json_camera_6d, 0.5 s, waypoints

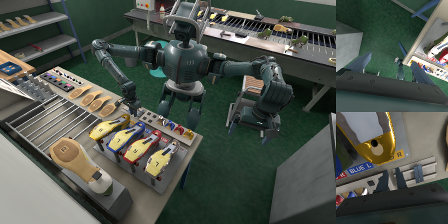R -216 12 1021, -3 69 72, -79 -46 41, 20. L 296 91 605, -3 69 73, -94 -27 22, 110. Base. Camera 1620, 3 -69 -72
{"right": {"position": [-0.216, 0.012, 1.021], "rotation": [-0.615, 0.559, -0.556, -0.788, -0.460, 0.410], "gripper": 0.020}, "left": {"position": [0.296, 0.091, 0.605], "rotation": [-0.347, 0.674, -0.652, -0.938, -0.269, 0.221], "gripper": 0.110}, "base": [0.000, 0.000, 0.000]}

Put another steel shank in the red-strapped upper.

{"right": {"position": [-0.215, 0.012, 1.021], "rotation": [-0.615, 0.558, -0.556, -0.788, -0.460, 0.410], "gripper": 0.020}, "left": {"position": [0.296, 0.091, 0.605], "rotation": [-0.347, 0.674, -0.653, -0.938, -0.269, 0.220], "gripper": 0.110}, "base": [-0.059, 0.009, -0.003]}
